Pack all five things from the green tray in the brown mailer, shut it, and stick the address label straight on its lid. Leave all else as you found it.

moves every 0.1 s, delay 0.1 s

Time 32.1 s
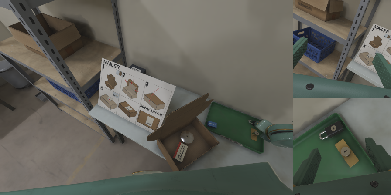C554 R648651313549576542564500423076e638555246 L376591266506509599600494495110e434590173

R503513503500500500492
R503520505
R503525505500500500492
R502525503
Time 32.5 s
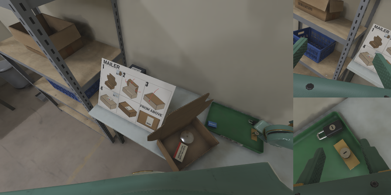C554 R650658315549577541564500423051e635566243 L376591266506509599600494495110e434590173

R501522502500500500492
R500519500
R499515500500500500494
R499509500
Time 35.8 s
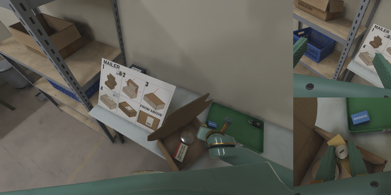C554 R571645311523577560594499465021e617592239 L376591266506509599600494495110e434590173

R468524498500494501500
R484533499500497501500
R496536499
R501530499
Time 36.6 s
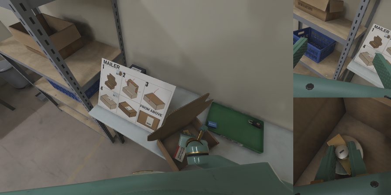C554 R556662311517576562597499474021e607601241 L376591266506509599600494495110e434590173

hold
R500500500500500500500
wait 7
R500500500500500500512
hold
hold
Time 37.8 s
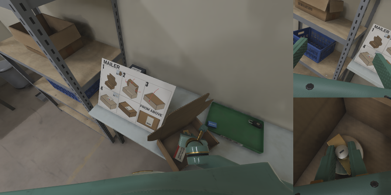C554 R556662311517576562597499474032e607601241 L376591266506509599600494495110e434590173

R500494500
R500485499
R503473499500501500500
R507460501500503501504
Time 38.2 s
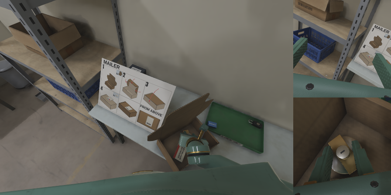C554 R556660311517576562597500474033e607600240 L376591266506509599600494495110e434590173

R516464504499508501500
R528480506499514502506
R536493508499518502500
R539499508499519503504
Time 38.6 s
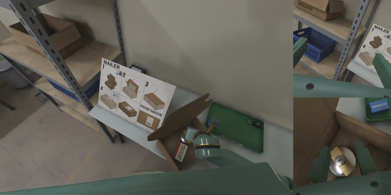C554 R565646313524578558592502460041e611598238 L376591266506509599600494495110e434590173

R539502507498519503500
R538502507499519502503
R537502506499519502500
R538502506499519503503
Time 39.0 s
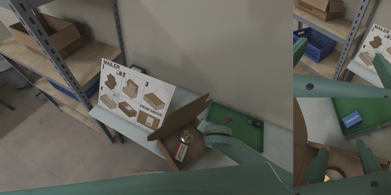C554 R579647315534580550580504439048e612597237 L376591266506509599600494495110e434590173

R538502507498518503500
R538502507498518502504
R537502507499519502500
R536502506499519503503
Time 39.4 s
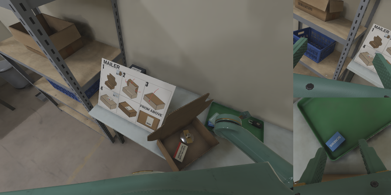C554 R596648318542582538560505420055e612596237 L376591266506509599600494495110e434590173

R536502506499519503500
R537502506499518503503
R537502506498518502500
R536502507498518502504
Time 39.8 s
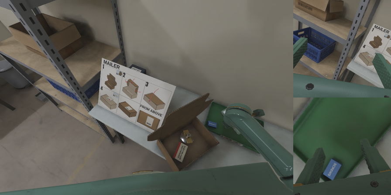C554 R614650321548585522532506406061e611598242 L376591266506509599600494495110e434590173

R536502507499519502500
R536501506499519503503
R535502506499518503500
R535502506499518503503
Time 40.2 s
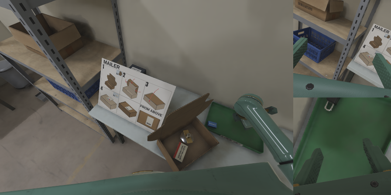C554 R627651323548587508508505400068e610598248 L376591266506509599600494495110e434590173

R535502506499519503500
R536501507499519502503
R535501507499518502500
R533501506499517502500
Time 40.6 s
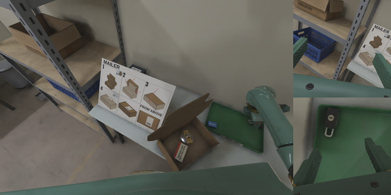C554 R644652327544589492477502403074e610595262 L376591266506509599600494495110e434590173

R527501505499514502500
R520500504500510501500
R512500502500506500500
R505499501500502500503
